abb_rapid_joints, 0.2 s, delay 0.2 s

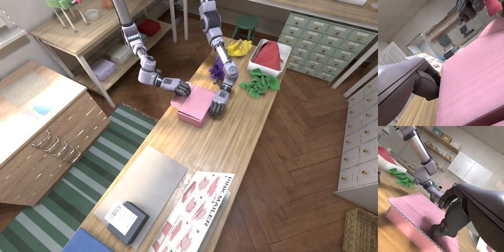R joints -1 -2 104 57 -59 -61, 502 -82 928, 37 44 -82, 53 62 58, 53, tips 15 13 125, 24 81 125, 5 82 125, -14 82 122, -35 82 109. L joints 40 -4 34 73 -48 -94, 651 24 851, 31 -44 -85, -49 69 -53, 0, tips 15 -41 124, 21 -51 126, 5 -50 125, -11 -51 121, -29 -52 110. Torso joints 558. Base. Camera 1094 -328 1669, -45 20 -87, 45 90 -2
T_ROB_R: MoveAbsJ [-0.6,-2.5,104.1,56.6,-58.9,-61.0], vmax, fine, tool0;
T_ROB_R: g_MoveTo 53.2;
T_ROB_R: Set_thumb [14.6,13.5,124.5];
T_ROB_R: Set_index [23.6,81.4,125.0];
T_ROB_R: Set_middle [5.0,82.0,125.0];
T_ROB_R: Set_ring [-13.9,82.1,121.7];
T_ROB_R: Set_little [-35.4,82.2,109.2];
T_ROB_L: MoveAbsJ [39.6,-4.5,33.7,73.0,-48.5,-94.0], vmax, fine, tool0;
T_ROB_L: g_MoveTo 0.0;
T_ROB_L: Set_thumb [14.6,-40.6,124.4];
T_ROB_L: Set_index [20.7,-51.0,125.6];
T_ROB_L: Set_middle [5.0,-49.6,125.4];
T_ROB_L: Set_ring [-11.1,-51.1,121.4];
T_ROB_L: Set_little [-29.0,-51.8,109.7];
Set_torso [558.0];
Set_base [0.0,0.0,0.0];

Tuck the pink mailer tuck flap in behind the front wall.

T_ROB_R: MoveAbsJ [-0.6,0.1,95.5,68.0,-53.0,-72.2], vmax, fine, tool0;
T_ROB_R: g_MoveTo 56.5;
T_ROB_R: Set_thumb [14.8,10.2,124.3];
T_ROB_R: Set_index [23.4,81.5,125.0];
T_ROB_R: Set_middle [5.0,82.1,125.0];
T_ROB_R: Set_ring [-14.4,82.3,122.1];
T_ROB_R: Set_little [-35.0,82.5,109.2];
T_ROB_L: MoveAbsJ [39.5,-4.5,34.0,72.8,-48.5,-93.7], vmax, fine, tool0;
T_ROB_L: Set_thumb [15.0,-44.6,123.3];
T_ROB_L: Set_index [20.7,-47.9,124.5];
T_ROB_L: Set_middle [5.0,-48.1,124.5];
T_ROB_L: Set_ring [-11.5,-51.1,121.4];
